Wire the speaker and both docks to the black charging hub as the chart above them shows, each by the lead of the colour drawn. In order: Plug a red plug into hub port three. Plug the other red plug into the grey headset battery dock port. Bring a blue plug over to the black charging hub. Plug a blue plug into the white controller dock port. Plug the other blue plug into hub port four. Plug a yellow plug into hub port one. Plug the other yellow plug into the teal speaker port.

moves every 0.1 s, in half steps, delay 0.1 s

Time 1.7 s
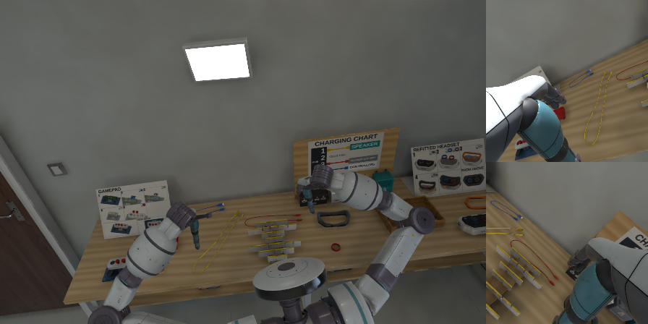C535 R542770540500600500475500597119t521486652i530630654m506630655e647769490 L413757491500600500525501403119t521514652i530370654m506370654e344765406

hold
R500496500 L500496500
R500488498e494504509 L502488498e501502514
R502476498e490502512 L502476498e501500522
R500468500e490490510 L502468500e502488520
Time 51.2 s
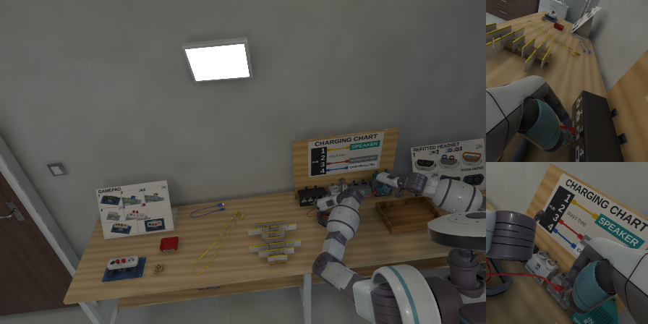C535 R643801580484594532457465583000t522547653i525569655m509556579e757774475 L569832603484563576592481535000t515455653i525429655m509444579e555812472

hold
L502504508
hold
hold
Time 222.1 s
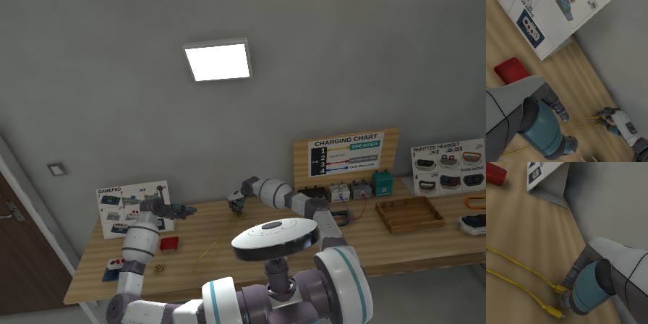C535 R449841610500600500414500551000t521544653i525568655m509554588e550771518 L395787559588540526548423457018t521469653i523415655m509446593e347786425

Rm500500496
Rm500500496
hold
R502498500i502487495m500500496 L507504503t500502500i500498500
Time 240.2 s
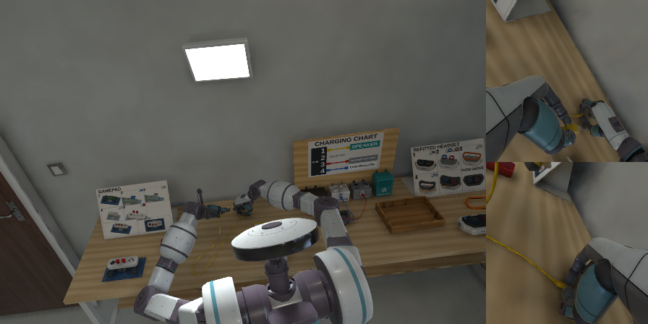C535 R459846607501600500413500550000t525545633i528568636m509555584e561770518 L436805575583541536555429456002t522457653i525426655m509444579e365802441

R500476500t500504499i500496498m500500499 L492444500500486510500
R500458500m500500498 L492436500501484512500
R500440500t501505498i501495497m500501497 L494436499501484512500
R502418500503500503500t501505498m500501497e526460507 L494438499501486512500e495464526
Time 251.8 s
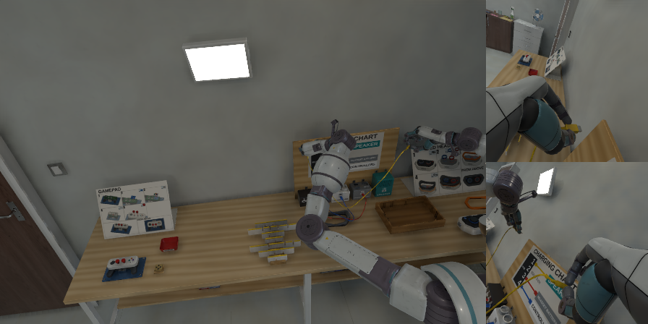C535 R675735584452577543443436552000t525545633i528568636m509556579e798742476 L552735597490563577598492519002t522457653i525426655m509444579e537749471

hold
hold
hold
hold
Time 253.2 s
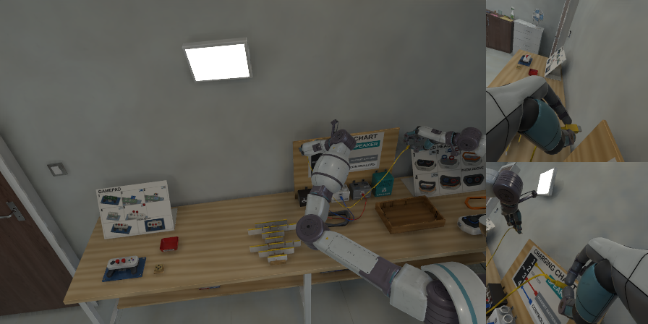C535 R675735584452577543443436552000t525545633i528568636m509556579e797748478 L552735597490563577598492519002t522457653i525426655m509444579e537749470

Re483542508
R500500500
hold
R502498500
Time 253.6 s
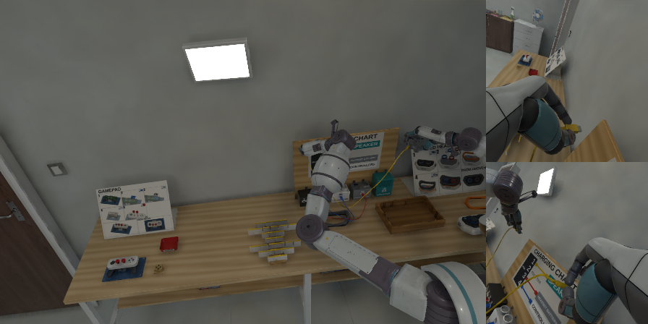C535 R675736584452577543443436552000t525545633i528568636m509556579e794755479 L552735598490563577598492519002t522457653i525426655m509444579e537749470

hold
hold
hold
R498522500 L499522496
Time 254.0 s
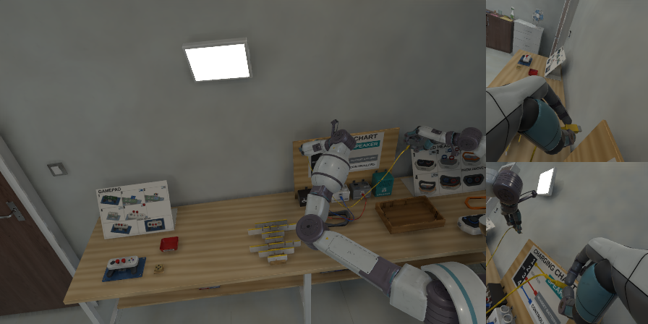C535 R675735584452577543443436552000t525545633i528568636m509556579e794755479 L552735597490563577598492519002t522457653i525426655m509444579e537749470

R496548501 L498548492
R494580501 L497576486e481538477
R494596501 L494594483e478544472
R494608501 L494604481e477550468
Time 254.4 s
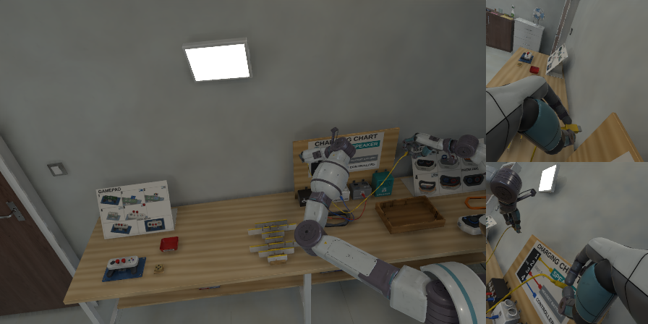C535 R674748584453577543443436552000t525545633i528568636m509556579e795760477 L551747595490563577598492519002t522457653i525426655m509444579e535754468

R492610502 L496604480e482548471
R492610500 L496602480e484546471
R492608500 L496602480e486544470
R494608499 L494604481500498500500e488546470
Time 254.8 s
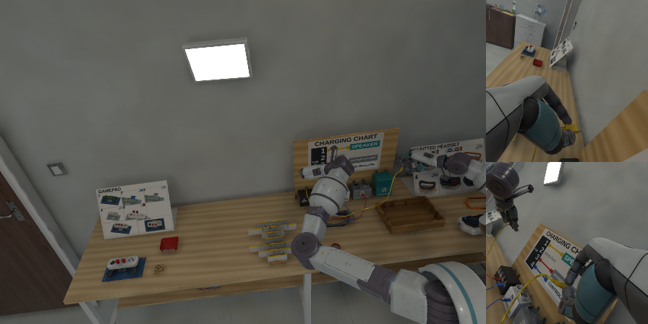C535 R672771584453577543443436552000t525545633i528568636m509556579e795770474 L550769591490563577598492520002t522457653i525426655m509444579e530765461

R494608499500498502500 L496604480e488542470
R494608501 L496604480e490540471
R494604501 L496602480e492538471
R494586499 L496604480e494538473
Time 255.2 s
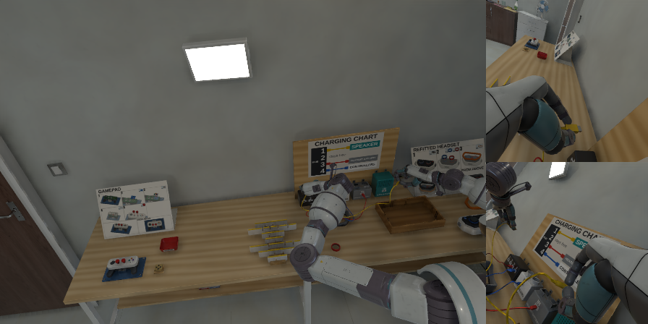C535 R671797585452576543443435551000t525545633i528568636m509556579e794782470 L549794587489563577598492520002t522457653i525426655m509444579e527776453

R494562499 L496604480e495538475
R496532499 L496602480e497538474
L495600478e499536476
L496580482e500528482
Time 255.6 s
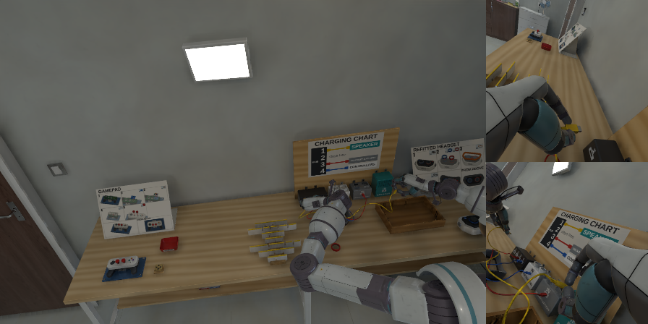C535 R670806584451576543443435551000t525545633i528568636m509556579e793785469 L549814583489563577598492520002t522457653i525426655m509444579e527782449

L498558488e501520487
L499530494
hold
hold
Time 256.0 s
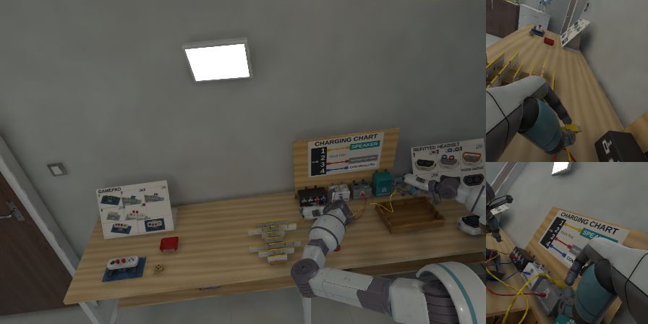C535 R670806584452576543443435551000t525545633i528568636m509556579e793785469 L548825581489563577598492520002t522457653i525426655m509444579e527787446

hold
L502502512
L505506523
L510510537500502502500
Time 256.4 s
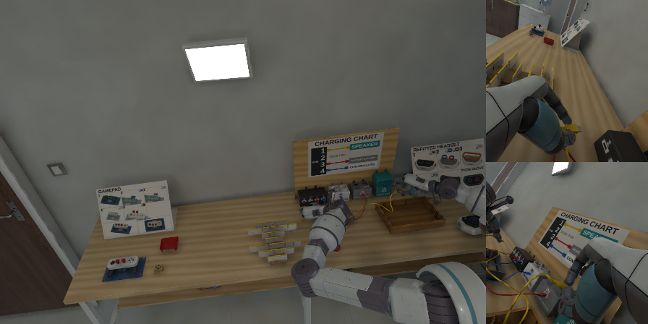C535 R670806584452576543443435551000t525545633i528568636m509556579e793785469 L548825582489563577598492520002t522457653i525426655m509444579e528787446

L511512545499504504500
L512512547e529500533
L511512545499502504500e530498535
L507510535
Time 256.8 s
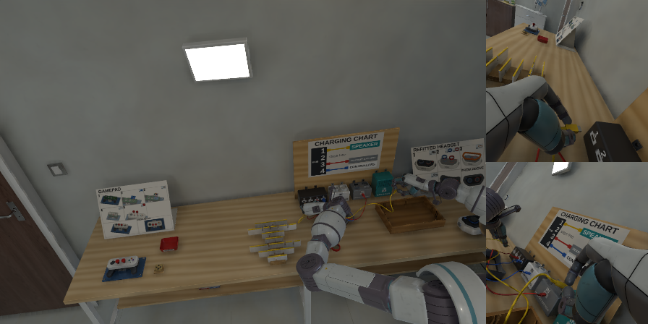C535 R670806584452576543443436551000t525545633i528568636m509556579e793785469 L551828592489563577598494519002t522457653i525426655m509444579e534788453

L503512522
L499508513
L497506505
Lt502480493i502521492
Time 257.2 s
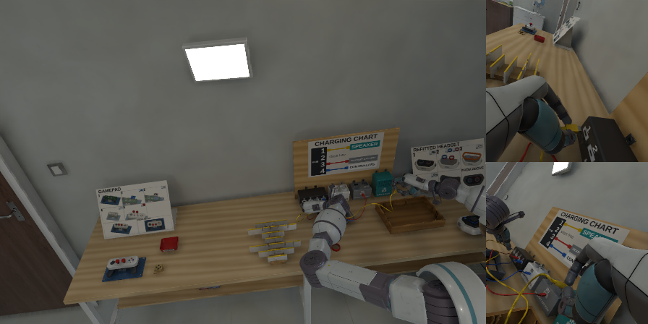C535 R670806584452576543443435551000t525545633i528568636m509556579e793785469 L551830597489564576598495518002t522457653i525426655m509444579e538789457

L500500500
hold
hold
hold
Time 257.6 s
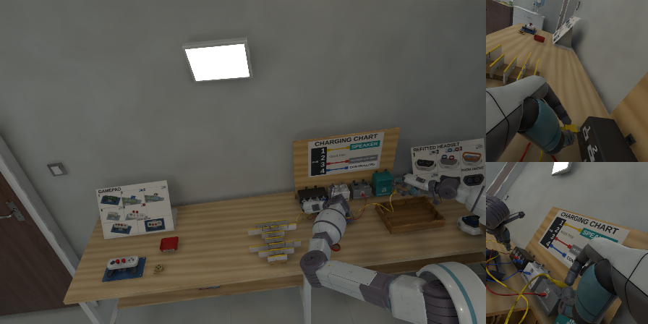C535 R670806584452576543443435551000t525545633i528568636m509556579e793785469 L551830597489564576598495518002t520457653i524426654m509444578e538789457

L501504504502502502500
L500506508
L500506510
L502504510500500502500
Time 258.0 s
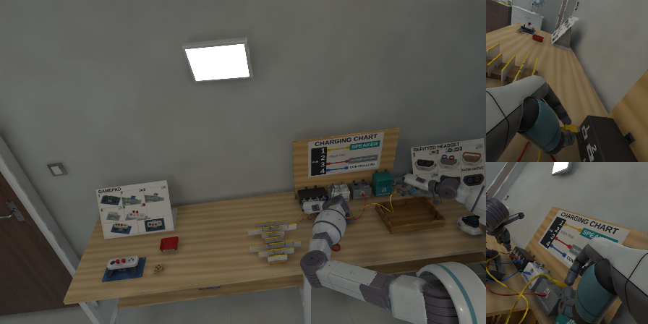C535 R670806584452576543443435551000t525545633i528568636m509556579e793785469 L551831598489563577598496517002t519457653i524427654m509444578e538789457

L502506510
L502506510502500502500
L500506508
L500506508502500502500
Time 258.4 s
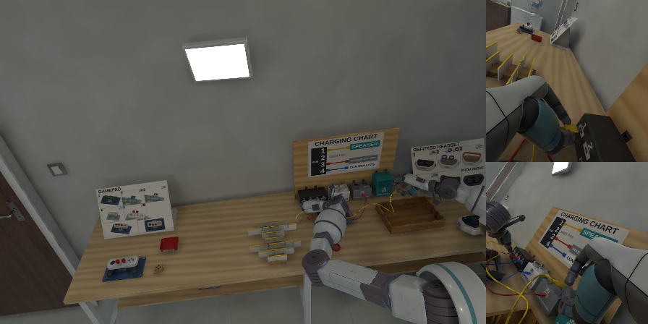C535 R670806584452576543443435551000t525545633i528568636m509556579e793785469 L551832600488562578598497517002t519457653i524427654m509444578e540790459

L499504506
L499504504
L498504502
L498504502
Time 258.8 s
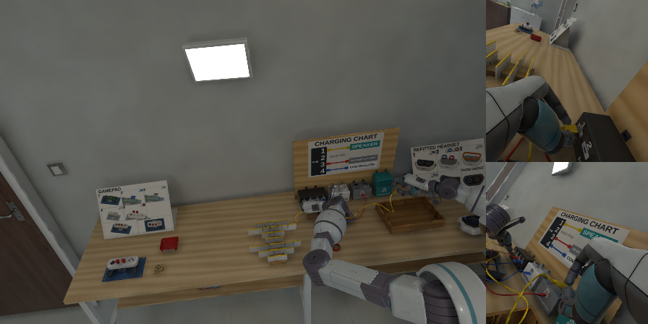C535 R670806584452576543443435551000t525545633i528568636m509556579e793785469 L551833601488561578598497517002t519457653i524427654m509444578e541790459

L497504503
L500500500
hold
hold
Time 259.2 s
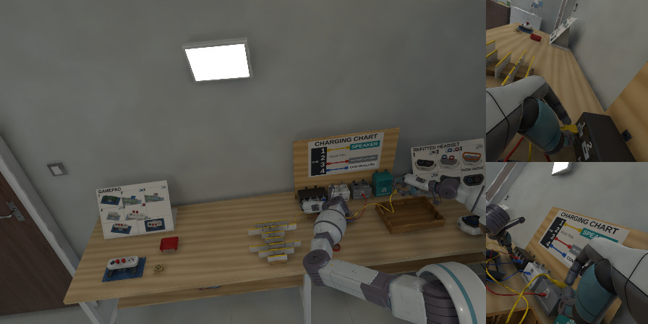C535 R670806584452576543443435551000t525545633i528568636m509556579e793785469 L551833601488561578598497517002t519457652i524427654m509444578e542791459

hold
hold
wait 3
L502500502
L501500504
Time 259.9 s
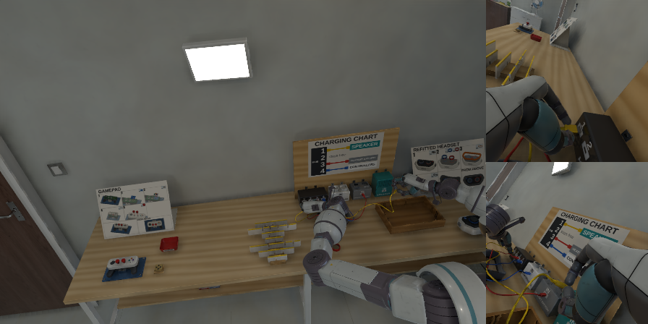C535 R670806584452576543443435551000t525545633i528568636m509556579e793785469 L551833601488561578598497517002t519457652i524426654m509444578e542791459

L501500506
L502500508
L500500510500498500500
hold
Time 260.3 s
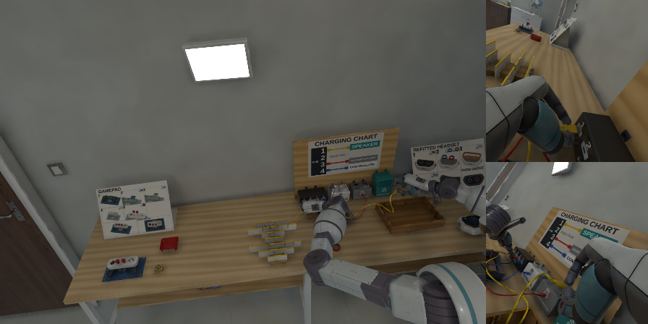C535 R670805584452576543443435551000t525545633i528568636m509556579e793785469 L551833602488561578598497518002t518457652i524426654m509444578e542791460

hold
L501502506
hold
hold
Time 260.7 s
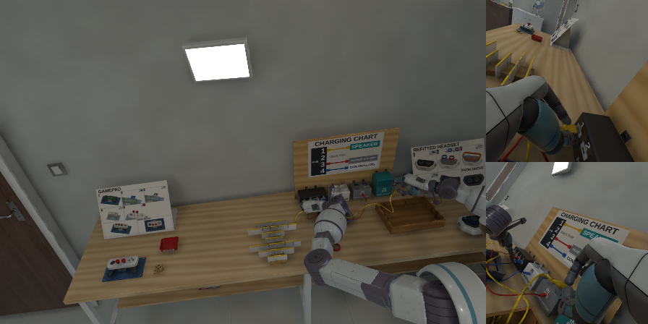C535 R670805584452576543443435551000t525545633i528568636m509556579e793785469 L551833602487561578598497519001t518457652i524426654m509444578e543791460

L502502510500500498500
L502502512
L503500514502500498500
L501502514502500498500
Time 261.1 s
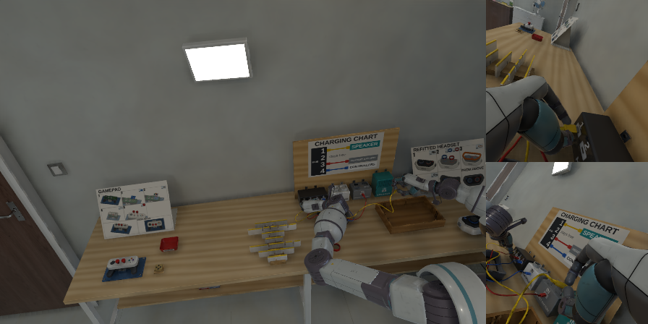C535 R670805584452576543443435551000t525545633i528568636m509556579e793785469 L551833602487562578598496519001t518457652i524426655m509444578e543791461

L501502516
L502502518500500498500
L502502518
hold
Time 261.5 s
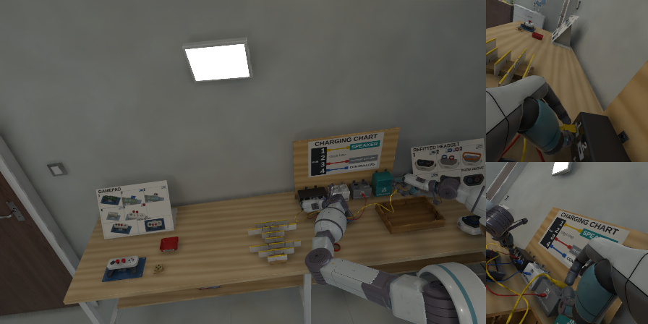C535 R670805584452576543443435551000t525545633i528568636m509556579e793785469 L551833604488562578598495520001t517456652i524426655m509444578e544791461

L502502510502500500500
hold
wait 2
L501502506
L502502502500502502500
